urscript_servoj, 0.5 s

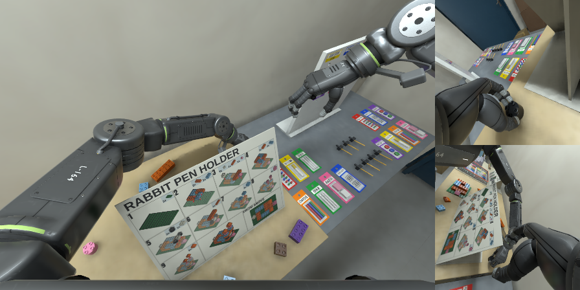R joints 95 66 -78 106 123 -79 -44, 448 -219 333, 0 0 -100, 6 100 0, 51, tips 13 8 105, 20 71 105, 6 71 105, -8 34 55, -18 33 50. L joints 73 5 -104 58 109 -37 -42, 541 -97 25, 0 0 -100, -14 99 0, 28, tips 13 -19 105, 20 -59 105, 6 -59 105, -8 -34 55, -18 -32 50. Torso joints 728. Base. Head 0 52. Camera 130 -2 612, 62 0 -79, 0 -100 0
servoj([1.6656, 1.1453, -1.3620, 1.8437, 2.1415, -1.3725, -0.7716]) # right
rq_move(93) # right
set_thumb([0.013, 0.008, 0.105]) # right
set_index([0.020, 0.071, 0.105]) # right
set_middle([0.006, 0.071, 0.105]) # right
set_ring([-0.008, 0.034, 0.055]) # right
set_little([-0.018, 0.033, 0.050]) # right
servoj([1.2791, 0.0927, -1.8101, 1.0158, 1.9009, -0.6459, -0.7389]) # left
rq_move(168) # left
set_thumb([0.013, -0.019, 0.105]) # left
set_index([0.020, -0.059, 0.105]) # left
set_middle([0.006, -0.059, 0.105]) # left
set_ring([-0.008, -0.034, 0.055]) # left
set_little([-0.018, -0.032, 0.050]) # left
set_torso([0.728])
set_base([0.000, 0.000, 0.0000])
set_head([-0.0001, 0.9003])

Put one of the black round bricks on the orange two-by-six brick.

servoj([1.6650, 1.1450, -1.3621, 1.8421, 2.1419, -1.3727, -0.7729]) # right
rq_move(92) # right
set_index([0.020, 0.072, 0.105]) # right
set_ring([-0.008, 0.034, 0.056]) # right
set_little([-0.018, 0.033, 0.049]) # right
servoj([1.2679, 0.0877, -1.8067, 1.0009, 1.8996, -0.6445, -0.7516]) # left
rq_move(229) # left
set_thumb([0.018, -0.061, 0.083]) # left
set_index([0.018, -0.036, 0.097]) # left
set_middle([0.004, -0.038, 0.095]) # left
set_ring([-0.008, -0.034, 0.052]) # left
set_little([-0.017, -0.033, 0.046]) # left
set_base([0.000, 0.000, -0.0002])
set_head([0.0028, 0.9031])
